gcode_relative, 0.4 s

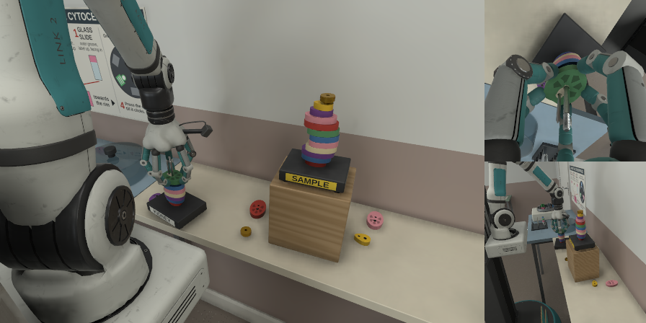R 391 147 121, 1 -1 -100, -88 47 -1, 45, tips 0 -27 146, 34 -10 146, 17 23 146, -20 29 146, -33 -10 146. Camera -78 -296 523, 76 40 -51, 45 -89 -3

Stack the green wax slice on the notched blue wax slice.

G91 G1 X0.3 Y-0.1 Z-3.7 A0.0 B0.0 C0.0 S30.3
M100 (thumb) 0.0 -7.2 3.2
M100 (index) 8.9 -4.5 4.2
M100 (middle) 5.7 9.1 5.2
M100 (ring) -4.7 9.2 4.1
M100 (little) -8.6 -5.1 3.5
